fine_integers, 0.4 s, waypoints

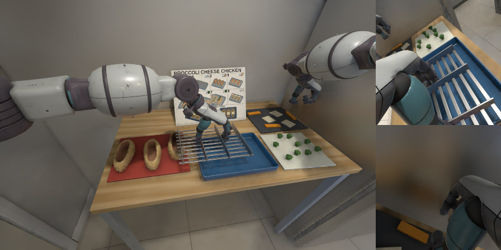R 841 -735 965, 0 -1 -100, -11 -99 1, 21, tips 24 30 133, 25 87 135, 8 54 93. L 652 -175 956, -1 1 -100, 0 100 1, 85, tips 22 -5 154, 30 -110 155, 6 -111 155. Base. Camera 232 -13 1371, 78 -11 -62, -14 -99 0
84067,-73547,96523,31296,-1681,-15,2061,2398,2963,13315,2519,8682,13509,848,5445,9328,65183,-17513,95565,36,-31280,-212,8491,2153,-533,15356,2980,-11031,15464,554,-11098,15460,0,0,0

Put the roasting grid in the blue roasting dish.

84048,-73542,96535,31300,-1680,-11,2078,2405,2986,13304,2509,8667,13427,868,5449,9367,62269,-24993,94553,31,-31332,-156,6946,2351,-3831,15056,2952,-8934,15371,589,-10018,15359,6,-1,0
